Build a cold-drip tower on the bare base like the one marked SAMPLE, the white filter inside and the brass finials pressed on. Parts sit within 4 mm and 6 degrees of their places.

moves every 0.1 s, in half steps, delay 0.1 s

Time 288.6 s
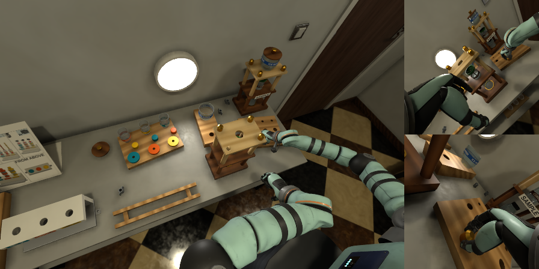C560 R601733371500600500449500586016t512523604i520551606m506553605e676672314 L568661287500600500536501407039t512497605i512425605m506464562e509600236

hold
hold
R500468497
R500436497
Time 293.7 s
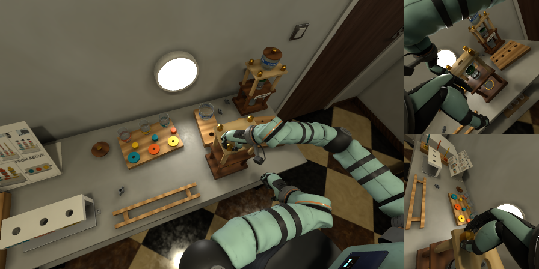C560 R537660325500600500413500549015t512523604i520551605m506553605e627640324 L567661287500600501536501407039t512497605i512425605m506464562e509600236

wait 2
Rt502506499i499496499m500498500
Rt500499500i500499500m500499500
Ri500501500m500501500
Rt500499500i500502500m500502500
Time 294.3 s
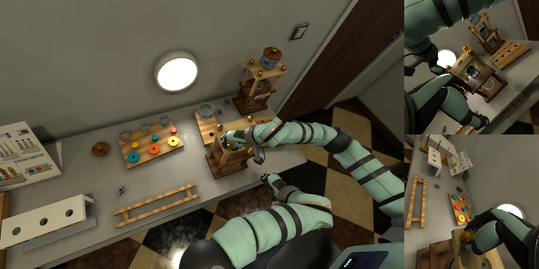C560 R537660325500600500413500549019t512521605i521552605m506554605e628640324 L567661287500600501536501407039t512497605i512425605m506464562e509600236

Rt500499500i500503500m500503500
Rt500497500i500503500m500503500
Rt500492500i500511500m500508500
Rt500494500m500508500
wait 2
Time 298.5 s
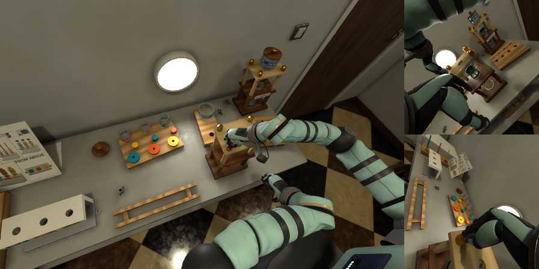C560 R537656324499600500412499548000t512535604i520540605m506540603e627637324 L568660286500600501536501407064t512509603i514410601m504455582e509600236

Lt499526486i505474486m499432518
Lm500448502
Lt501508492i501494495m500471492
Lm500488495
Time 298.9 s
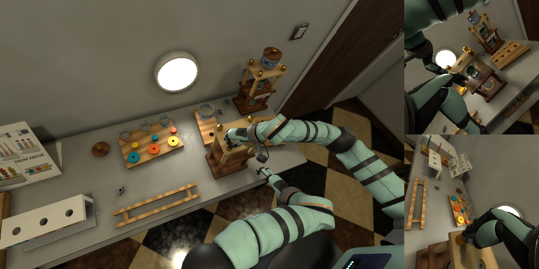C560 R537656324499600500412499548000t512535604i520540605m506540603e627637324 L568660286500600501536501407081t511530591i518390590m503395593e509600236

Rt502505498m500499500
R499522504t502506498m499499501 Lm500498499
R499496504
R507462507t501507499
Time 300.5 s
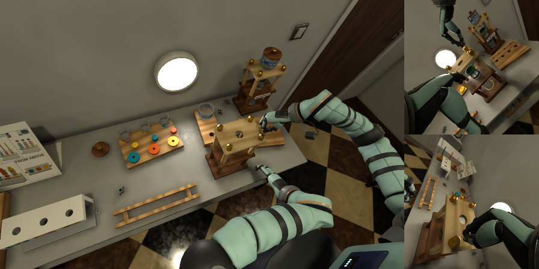C560 R570649337499600500405499533000t513536603i521542605m504542605e657639329 L568660287500600501536501407081t512531589i518390589m503390591e509600236

R500500497i499498500
hold
hold
Rm501499499
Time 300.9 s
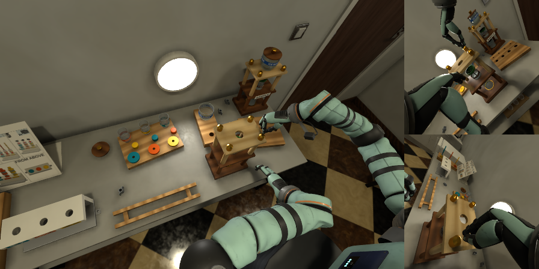C560 R570649337499600500406500533000t513536603i520542606m505541605e657639329 L568660287500600501536501407081t512531589i518390589m503390591e509600236

hold
R499498496
hold
R499498496
hold
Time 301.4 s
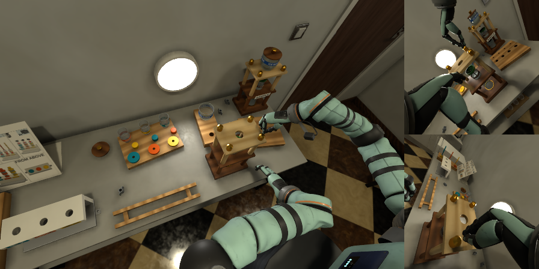C560 R569649337499600500406500533000t513535604i520542605m505542604e657639329 L568661287500600501536501407081t512531589i518390589m503390591e509600236

hold
R500514497
R500530497
R500530497
R500522497
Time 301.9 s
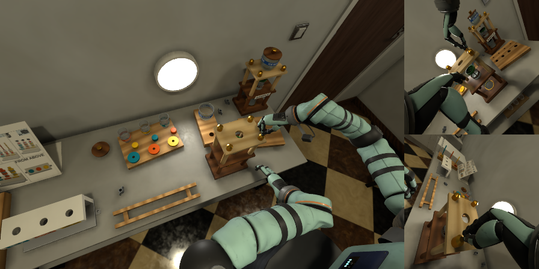C560 R569655337500600500406500533000t513535604i520542605m505542604e658642329 L568661287500600501536501407081t512531589i518390589m503390591e509600236

R500518497
R501526499t501508498i499495498m499496499
R500532500t501514495i498492497m499494497
R499538501t501514495m499493497
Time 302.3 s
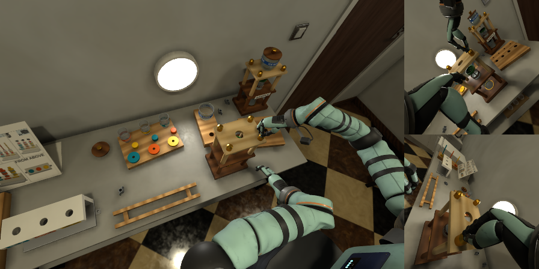C560 R570655336499600500406499533000t513537603i520541605m505542604e658643329 L568660286500600501536501407081t512531589i518390589m503390591e509600236

R499540504i497493497
hold
hold
R496538504
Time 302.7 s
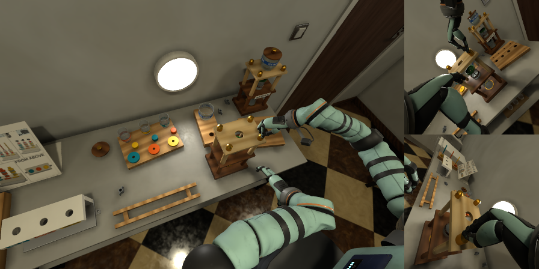C560 R570655336498600501405498533000t512540602i520541605m504541604e659644329 L568660286500600501536501407081t512531589i518390589m503390591e509600236

hold
hold
R497522506
R497498506e494500500
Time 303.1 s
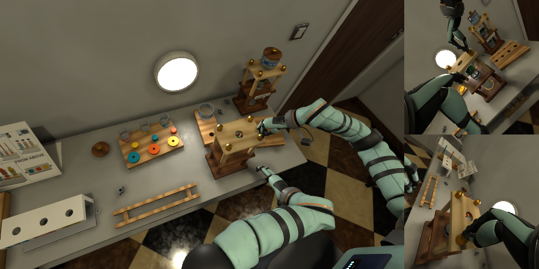C560 R570655336499600501405498533000t512540602i520541605m504541604e658643329 L568660286500600501536501407081t512531589i518390589m503390591e509600236

R494466509500502497500e487480504
R493430510500506500500
R492424523500516500500
R485448544503526500500
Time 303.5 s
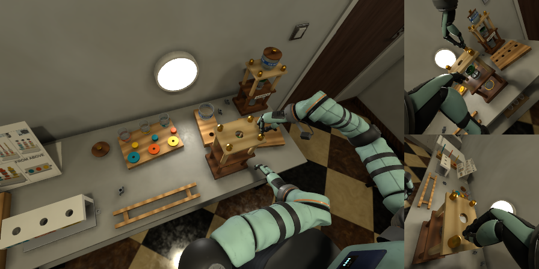C560 R568645341500600499408500538000t512540603i520541605m504540604e655635330 L567661288500600500536500407081t512531589i518390589m503390591e509600236

R475474563503532500500
R471486570500534500500
R474506561500530500500
R484528543503520500500
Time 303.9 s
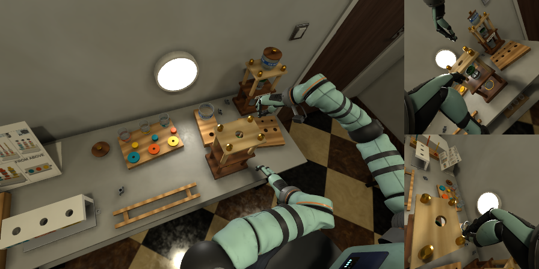C560 R563641353500600499418501557000t512540603i520541605m504540604e646631329 L568660287500600501536501407081t512531589i518390589m503390591e509600236

R492534523503512500500t501503499i499497499m500498499
R497526506t500498500i500499500m500501500
R501514499i500499500
R501508496
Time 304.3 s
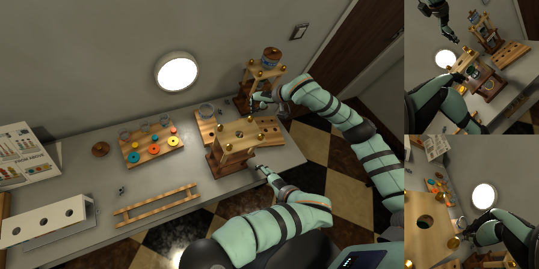C560 R562648358501600500422500563000t512537603i520542605m504542605e646634329 L568660287500600501536501407081t512531589i518390589m503390591e509600236

R500504497
hold
hold
hold
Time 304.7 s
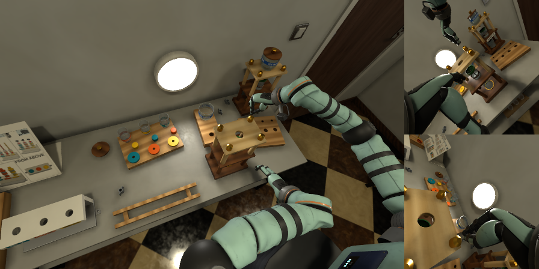C560 R561649359500600500422500563000t512537603i521542605m504542604e646635329 L567661287500600501536501407081t512531589i518390589m503390591e509600236

R501500496
R501514496
R501528496
R501530496
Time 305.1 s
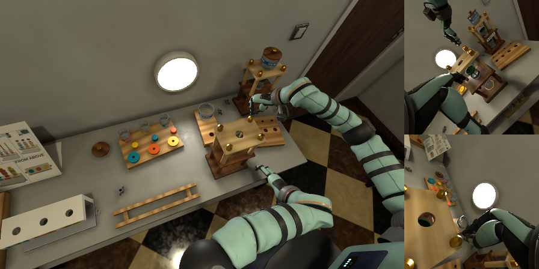C560 R562652358500600500422500563000t512537603i521542605m504542604e647637329 L568660287500600501536501407081t512531589i518390589m503390591e509600236

R500524497m500500501
R500518497
R500524497t501506497i499496498m500497499
R500532500t501512495i498493497m500495498
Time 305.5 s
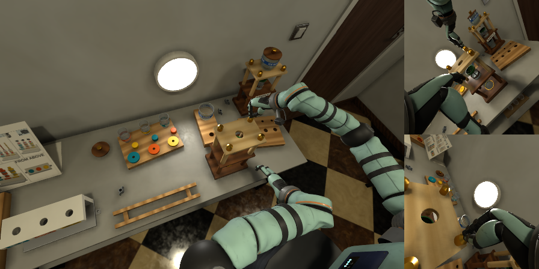C560 R562655358500600501422499563000t512537603i521542605m504541604e647639329 L568660287500600501536501407081t512531589i518390589m503390591e509600236

R499538501t502513495m500494497
hold
R499538504i497494498m500494498
hold
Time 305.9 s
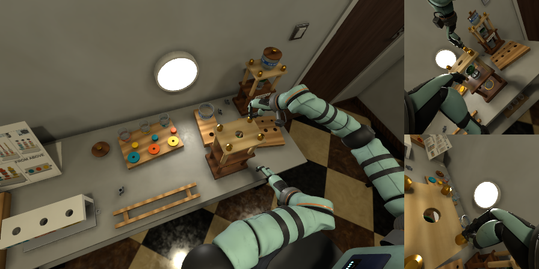C560 R562655357499600501422499563000t512540602i521540605m504541603e647639329 L568660286500600501536501407081t512531589i518390589m503390591e509600236

hold
hold
hold
R499508504
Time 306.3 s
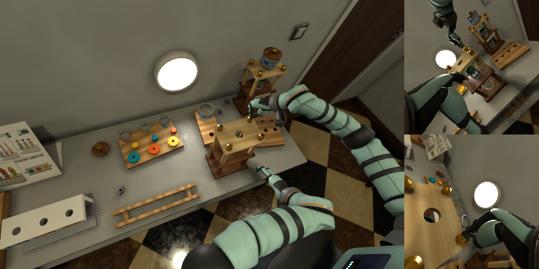C560 R562655357499600501422499563000t512541602i520540605m505541603e647639329 L568660286500600501536501407081t512531589i518390589m503390591e509600236

R496480504
R484444499
R470416485t502511496
R441434466e429464487
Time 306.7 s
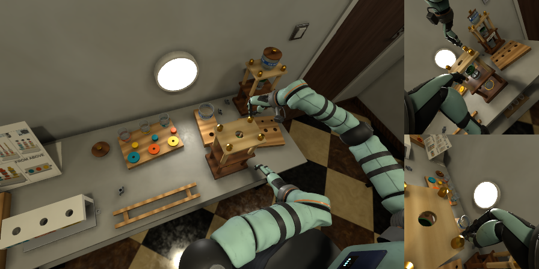C560 R559649359501600500422501563000t513540602i520540605m505540604e642632329 L567661288500600500536500407081t512531589i518390589m503390591e509600236

R413464455
R399482455
R400492462t502509496m500495497
R416512469500502503500i498495497
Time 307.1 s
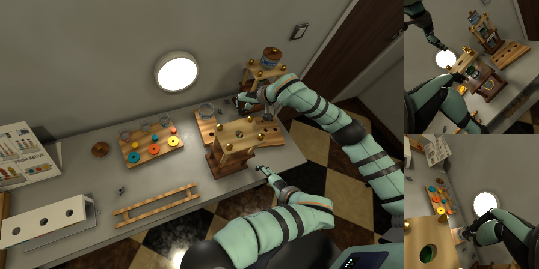C560 R540641350501600500422501563000t513540603i520540605m505540604e622627323 L568660287500600501536501407081t512531589i518390589m503390591e509600236

R440530475t501506497i498496498m500497498
R470532485t500498500i499500500m499500500
R493524493t499498500i500500501m499500500
R501514496t499498500
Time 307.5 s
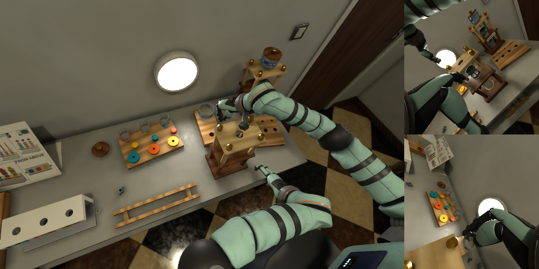C560 R529648346500600500423500564000t513539603i520542606m504541605e616629319 L567660287500600501536501407081t512531589i518390589m503390591e509600236

R503508497
Rm500500501
hold
hold
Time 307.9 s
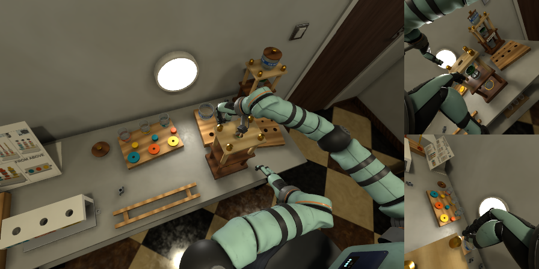C560 R529649346500600500423500563000t512538603i520541605m504541605e616630319 L567660287500600501536501407081t512531589i518390589m503390591e509600236

Rt500499500
hold
Rm500501500
Ri501500500
R504498499
hold
Ri500501500
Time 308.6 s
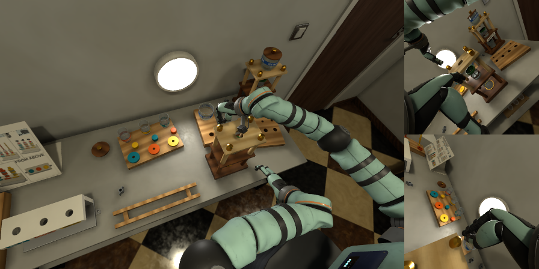C560 R529649346500600500423500563000t512537602i521541605m504542605e617630320 L567661287500600501536501407081t512531589i518390589m503390591e509600236

hold
hold
R500514497
R500530497
R501532499
